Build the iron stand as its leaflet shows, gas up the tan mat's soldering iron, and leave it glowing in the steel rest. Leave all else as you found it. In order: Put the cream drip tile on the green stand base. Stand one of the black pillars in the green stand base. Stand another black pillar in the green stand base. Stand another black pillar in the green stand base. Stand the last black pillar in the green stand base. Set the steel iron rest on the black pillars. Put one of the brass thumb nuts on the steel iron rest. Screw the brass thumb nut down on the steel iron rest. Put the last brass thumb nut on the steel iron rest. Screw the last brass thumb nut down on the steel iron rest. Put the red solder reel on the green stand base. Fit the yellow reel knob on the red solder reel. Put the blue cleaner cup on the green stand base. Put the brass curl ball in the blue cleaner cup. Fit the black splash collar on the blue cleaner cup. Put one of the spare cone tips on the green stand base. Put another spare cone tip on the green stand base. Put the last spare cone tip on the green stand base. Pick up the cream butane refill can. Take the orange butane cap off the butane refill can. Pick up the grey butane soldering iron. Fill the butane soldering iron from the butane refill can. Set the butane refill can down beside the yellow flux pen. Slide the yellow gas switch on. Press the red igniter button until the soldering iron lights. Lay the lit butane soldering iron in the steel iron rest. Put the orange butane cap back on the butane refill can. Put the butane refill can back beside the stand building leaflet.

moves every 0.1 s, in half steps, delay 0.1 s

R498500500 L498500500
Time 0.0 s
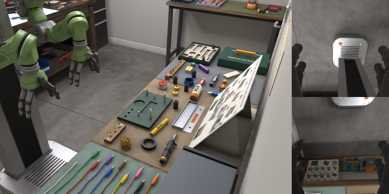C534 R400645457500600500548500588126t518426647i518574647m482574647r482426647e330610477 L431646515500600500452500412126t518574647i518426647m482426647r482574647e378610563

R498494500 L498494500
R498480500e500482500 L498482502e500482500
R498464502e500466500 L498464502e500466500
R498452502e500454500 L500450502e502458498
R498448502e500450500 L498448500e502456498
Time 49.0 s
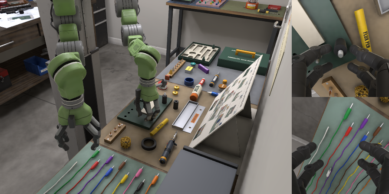C534 R453639398500600500600500503067t518454647i518537647m482537647r482463647e434598470 L505660461500600501554500416030t518523647i518477647m482478646r482522646e486603536

Rt500509500i500489500m500489500r500511500 Lm500499501r500501500
Rt500511500i500495500m500495500r500505500
Rt500512500i500496500m500496500r500504500
Rt500508500i500499500m500499500r500501500
Rt500509497i500483495m500483495r500517495
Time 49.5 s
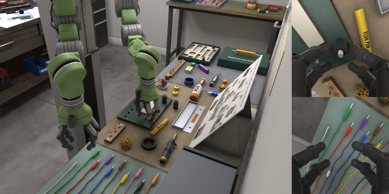C534 R453639398500600500600500503041t518470647i518527647m482527647r482473647e434598470 L505660461500600501554500416030t518523647i518477647m482477647r482523646e486603536

Rt500502500i500499500m500499500r500501500
Rt500507499i500492498m500492498r500508498
Rt500500501i500507502m500507502r500493502
hold
Rt500498501 L500496502
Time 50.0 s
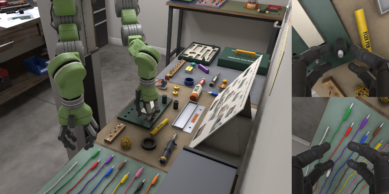C534 R453639398500600500600500503030t518475646i518522646m482522646r482478646e434598470 L505660461500600501554500416030t518523647i518477647m482477647r482523646e486603536

R508498508 L500494502
R522498518500498500500 L500492502
R546502534 L500482506
R574506554500496500500 L504464510500498500500
R598510570500494500500 L516452526500492500500
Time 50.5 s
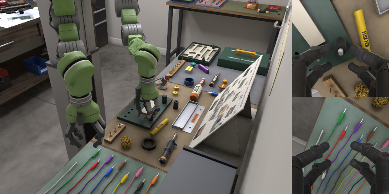C534 R463640404500600500600500505036t518474647i518526647m482526647r482474647e435599473 L505656462500600500554500416030t518523647i518477647m482477647r482523646e487602536

R610512578500494500500 L530452552500484500500
R610510584500494498500 L548462578500476500500
R608510590500494498500 L564472602502466500500
R602510596500494498500 L572482616502462500500
R596510602500494498500 L574486620502460500500
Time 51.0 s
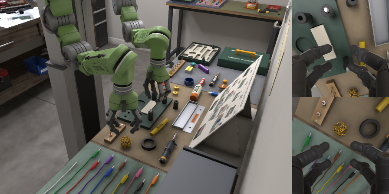C534 R491643426499600499599501510036t518474647i518526647m482526647r482474647e439603479 L518647482500600500573500431030t518523647i518477647m482477647r482523646e488603551

R590510608502494498500 L576488620502460500500
R586508612502494498500 L576488620502460500500
R584510612502494498500 L576490620502460498500
R584510612502494498500 L576488618502458498500
R584512612502494498500 L576488620502458500500
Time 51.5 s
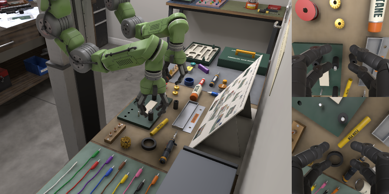C534 R512646451499600499599501515036t518474647i518526647m482526647r482474647e444606481 L536644510500600499591500458030t518523647i518477647m482477647r482523646e487603564

R584514612502494498500 L576488620502460500500
R582516610502494498500e558502516 L576488620504460500500
R578520602502494498500e558498520 L576488620504460498500
R566520584 L574488618502460498500e526484510
R546516560500496498500 L570488612502462500500
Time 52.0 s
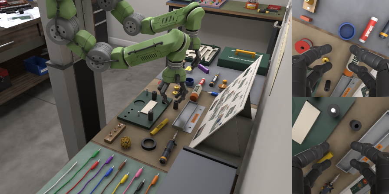C534 R533651479499600500598501520036t518474647i518526647m482526647r482474647e458607485 L557641540500600500600500493030t518523647i518477647m482477647r482523646e488601569

R526508536 L558488594502468500500
R508504514 L540492566502478498500
R500500502502500498500 L522494538502486498500
R498498498 L506496516
hold
